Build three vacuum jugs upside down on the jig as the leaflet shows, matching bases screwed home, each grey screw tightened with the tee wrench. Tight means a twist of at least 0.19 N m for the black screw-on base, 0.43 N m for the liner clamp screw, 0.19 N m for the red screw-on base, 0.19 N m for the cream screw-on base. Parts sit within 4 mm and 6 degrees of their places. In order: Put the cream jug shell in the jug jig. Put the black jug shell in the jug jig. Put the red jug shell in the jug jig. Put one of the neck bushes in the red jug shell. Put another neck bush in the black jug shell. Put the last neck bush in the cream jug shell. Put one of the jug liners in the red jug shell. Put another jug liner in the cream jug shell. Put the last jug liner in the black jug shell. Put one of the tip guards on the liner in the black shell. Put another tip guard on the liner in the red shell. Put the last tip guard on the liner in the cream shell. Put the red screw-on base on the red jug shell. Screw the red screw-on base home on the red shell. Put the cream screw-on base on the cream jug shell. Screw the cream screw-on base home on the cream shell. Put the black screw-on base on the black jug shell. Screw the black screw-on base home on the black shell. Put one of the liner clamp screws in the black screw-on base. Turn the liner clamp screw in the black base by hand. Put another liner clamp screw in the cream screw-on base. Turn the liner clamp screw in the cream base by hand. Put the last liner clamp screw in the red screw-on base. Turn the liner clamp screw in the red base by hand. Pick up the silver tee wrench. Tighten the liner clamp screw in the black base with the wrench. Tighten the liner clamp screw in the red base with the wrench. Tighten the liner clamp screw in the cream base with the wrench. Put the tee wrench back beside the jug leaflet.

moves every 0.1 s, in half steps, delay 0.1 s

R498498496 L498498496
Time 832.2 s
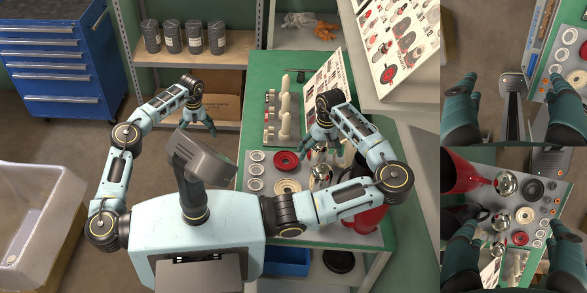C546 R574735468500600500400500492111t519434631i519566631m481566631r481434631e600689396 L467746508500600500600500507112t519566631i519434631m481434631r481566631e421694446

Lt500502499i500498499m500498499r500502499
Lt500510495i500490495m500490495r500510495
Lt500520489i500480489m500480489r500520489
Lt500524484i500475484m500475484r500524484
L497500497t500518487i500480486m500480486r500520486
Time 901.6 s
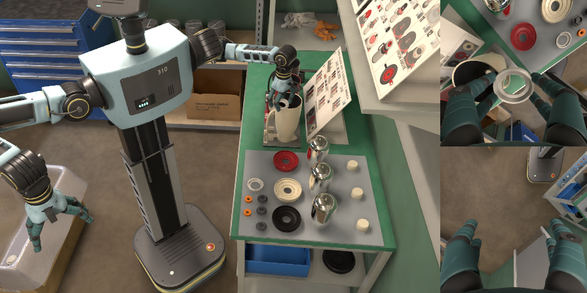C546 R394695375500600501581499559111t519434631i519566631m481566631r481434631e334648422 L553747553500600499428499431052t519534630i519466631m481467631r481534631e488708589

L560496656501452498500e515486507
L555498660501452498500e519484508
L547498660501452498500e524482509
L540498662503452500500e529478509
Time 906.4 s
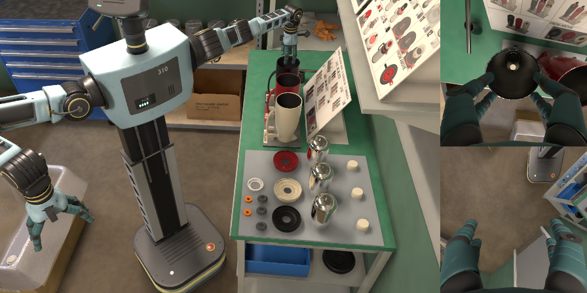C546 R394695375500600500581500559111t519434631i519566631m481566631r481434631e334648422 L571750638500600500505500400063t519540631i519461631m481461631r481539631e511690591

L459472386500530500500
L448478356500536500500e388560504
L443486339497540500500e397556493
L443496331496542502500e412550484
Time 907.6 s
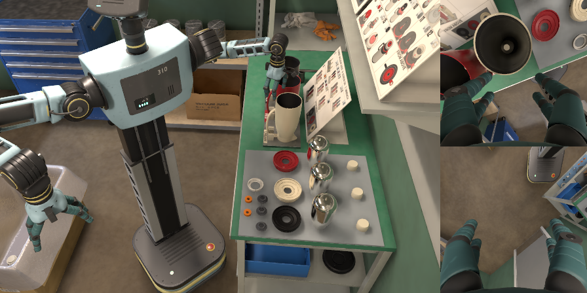C546 R393695375500600500581500559111t519434631i519566631m481566631r481434631e334648422 L547747566501600502444502417068t518542631i519458631m481458631r481542631e476709588

L449554349496540502500e513518485
L452584360496538502500
L456604371496534502500
L458616378497532500500
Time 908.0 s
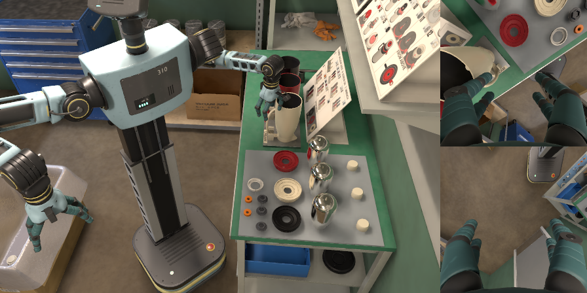C546 R393695375500600500581500559111t519434631i519566631m481566631r481434631e334648422 L539756542500600501427501431068t518542631i519458631m481458631r481542631e478711586

L460622382497532500500e534534468
L460622382497532500500e536542457
L460624382497532500500e550540455
L460624382497532500500e569534454
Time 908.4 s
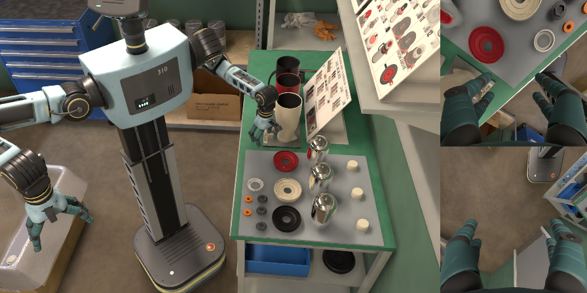C546 R394695375500600500581500559111t519434631i519566631m481566631r481434631e334648422 L533775523500600501417501445068t518542631i519458631m481458631r481542631e483717582

L461622384497532500500e583528449
L464614395497528500500e584524445
L469600409496526499500e562526440
L477576434496520499500e546520450
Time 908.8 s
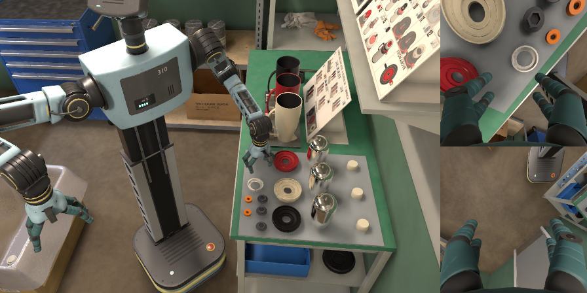C546 R394695375500600500581500559111t519434631i519566631m481566631r481434631e334648422 L527795504500600501409500460068t518542631i519458631m481458631r481542631e495722573

L483552455497514500500e538510464
L491530477e527502480
L495514491498504499500
hold
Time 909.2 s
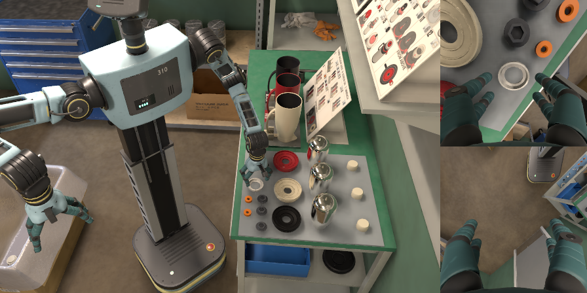C546 R394695374500600500581499559111t519434631i519566631m481566631r481434631e334648422 L524803496500600501406500467068t518542631i519458631m481458631r481542631e502725566

hold
L502500501
hold
L502506501
L500516503500498500500
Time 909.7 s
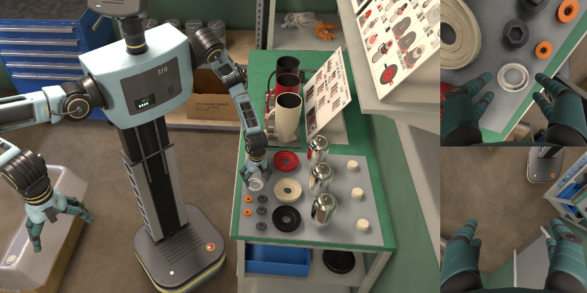C546 R394695375500600501581499559111t519434631i519566631m481566631r481434631e334648422 L524804496500600500406500467068t518542631i519458631m481458631r481542631e503725565

L500528503500496500500
L500540503
L500542503
L500538503
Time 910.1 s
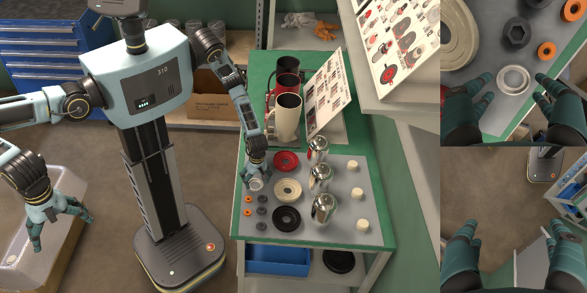C546 R394695375500600500581499559111t519434631i519566631m481566631r481434631e334648422 L524807496500600501406500466068t518542631i519458631m481458631r481542631e502726564

L499526502t500489500i500512500m500512500r500488500
hold
L500506503500502500500t500500499i500502500m500502500r500498500
Lt500498499i500505499m500506499r500494499
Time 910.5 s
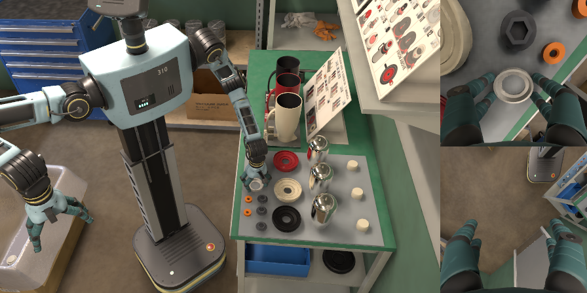C546 R394695374500600500581499559111t519434631i519566631m481566631r481434631e334648422 L524812496500600501406500466054t518534632i519464631m481464631r481535631e502727562

Lt500494499i500511498m500512498r500488498
L500500503499502502500t500490499i500516498m500516498r500484498
Li500514498m500514498
Lr500485498
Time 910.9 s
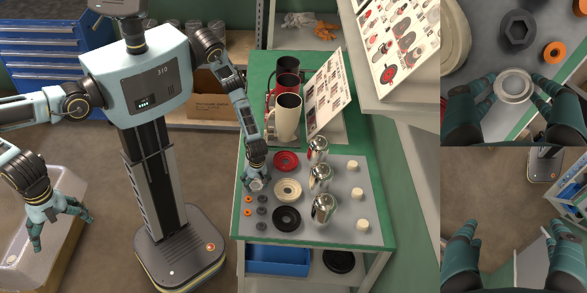C546 R394695375500600501581499559111t519434631i519566631m481566631r481434631e334648422 L524813496500600501406500467052t518534631i519466631m481466631r481535631e502727562

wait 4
L500500503
hold
hold
L500482503
L504460508498498499500
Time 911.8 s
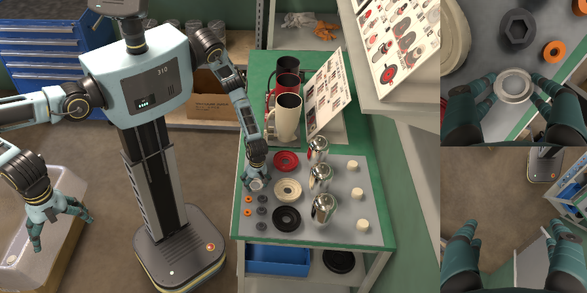C546 R394695375500600501581499559111t519434631i519566631m481566631r481434631e334648422 L524813496500600500406500467052t518534631i519466631m481466631r481535631e502727562

L516430531500488500500e503474544
L530406558500476500500e503458565
L542388581500466500500e501442581
L550380593500462500500e498432584
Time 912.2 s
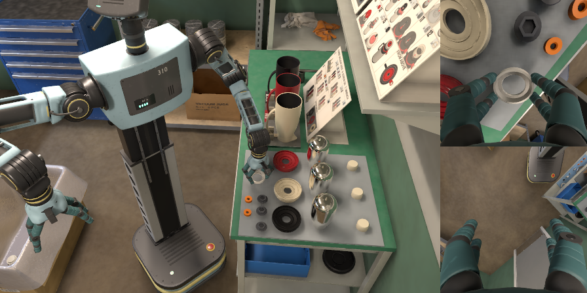C546 R394695374500600501581499559111t519434631i519566631m481566631r481434631e334648422 L527801501500600500408500460052t518534631i519466631m481466631r481535631e503723568

L553376599502460501500e491430580
L555374600503460500500e480434572
L553372599503458500500e469442563
L552372600503458500500e460452552
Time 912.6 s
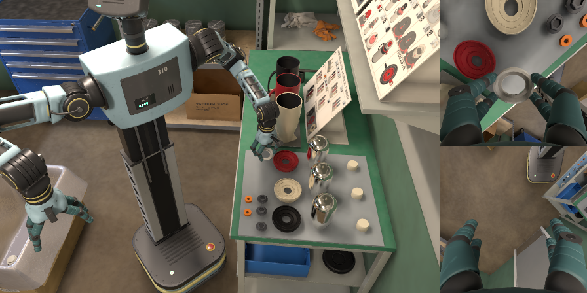C546 R394695375500600501581499559111t519434631i519566631m481566631r481434631e334648422 L536781516500600499420499441052t518534631i519466631m481466631r481535631e501712582

L554372601503458500500e457462540
L555374603503458500500e460472529
L557380607503456500500e468480520
L559390614502454501500e476486514
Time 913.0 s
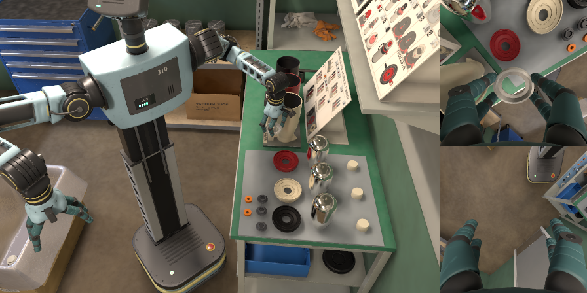C546 R393695375500600501581499559111t519434631i519566631m481566631r481434631e334648422 L544761532500600499436499423052t518534631i519466631m481466631r481535631e494705589

L566416624502448501500e484492507
L571446634502444501500e492494504
L570478633503444500500e499498502
L563500619503450500500
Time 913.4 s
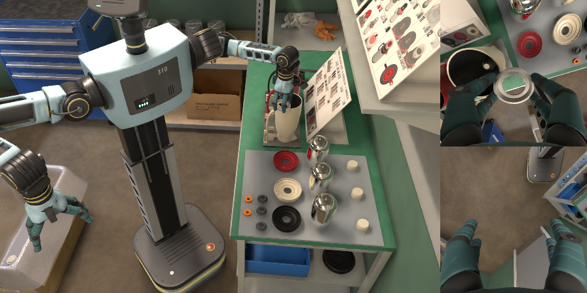C546 R394695375500600501581499559111t519434631i519566631m481566631r481434631e334648422 L555748551500600499460499408052t518534631i519466631m481466631r481535631e490704591

L547512591503462500500
L533514564503474500500
L518510535
L509506518501492498500
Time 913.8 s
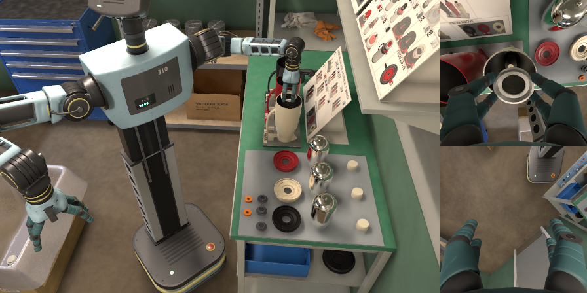C546 R394695375500600500581500559111t519434631i519566631m481566631r481434631e334648422 L563749566500600500479499402052t518534631i519466631m481466631r481535631e491703591

L502502507
hold
hold
L497508503
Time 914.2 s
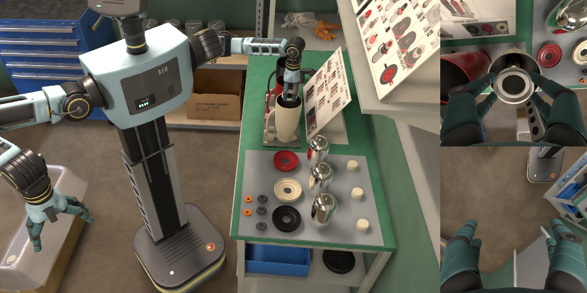C546 R394695375500600500581500559111t519434631i519566631m481566631r481434631e334648422 L564750567500600500481500402052t518534631i519466631m481466631r481535631e492703591

L496518502
L496528502
L496536502
L497536500
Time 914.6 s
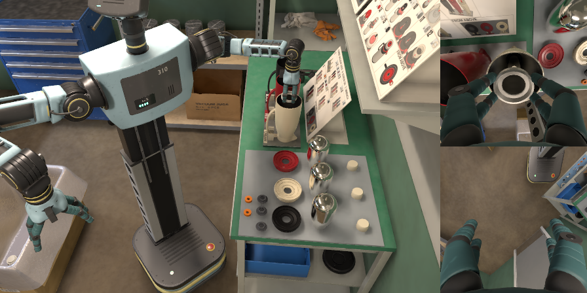C546 R394695375500600500581500559111t519434631i519566631m481566631r481434631e334648422 L563753567500600500481500402052t518534631i519466631m481466631r481535631e491704591

L499530502t500494499i500510499m500510499r500488498
L499518502500502500500t500498500i500503500m500503500r500496500
Lt500501500i500499500m500499500r500501500
L499498502t500503500i500497500m500497500r500503500
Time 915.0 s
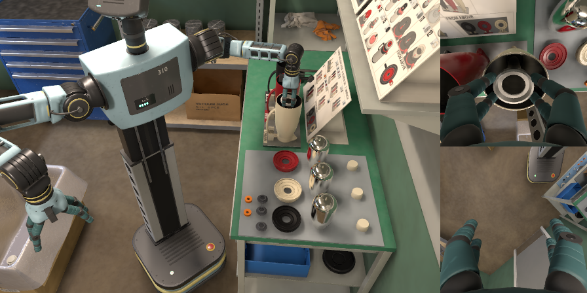C546 R394695375500600500581500559111t519434631i519566631m481566631r481434631e334648422 L563757567500600500481500402053t518534631i519465631m481465631r481535631e490705590

L499490502
L499470502
L499454502t500501500
L500458500
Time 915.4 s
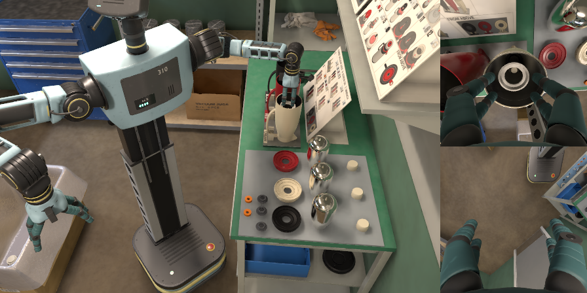C546 R394695375500600500581500559111t519434631i519566631m481566631r481434631e334648422 L563755567500600500481500402058t518537631i519463631m481463631r481537631e490704591

hold
hold
L499498502
hold
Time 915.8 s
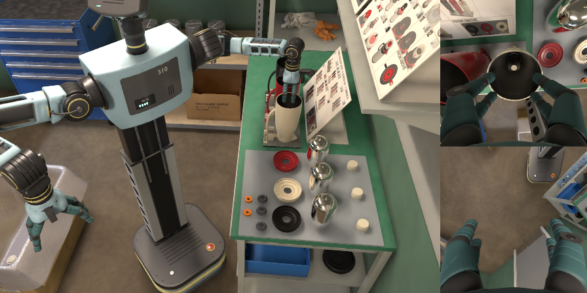C546 R394695375500600500581500559111t519434631i519566631m481566631r481434631e334648422 L563751567500600500481500402058t518537631i519463631m481463631r481538631e491703591

hold
L506494489500496500500t500512500i500488500m500488500r500511500
L516486474500488500500t500516500i500484500m500484500r500515500
L535480446500472500500r500514500e553512479
L552476418500458500500e578514468
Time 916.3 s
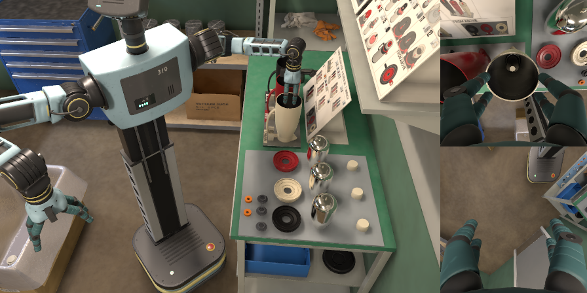C546 R393695375500600500581500559111t519434631i519566631m481566631r481434631e334648422 L564750565500600500484500401081t518549631i519452631m481452631r481548631e492703591

L567482394500446500500e598510459
R500500500 L574492382500440500500e611486460
L575516381500438500500e609478455
L573540384498440499500
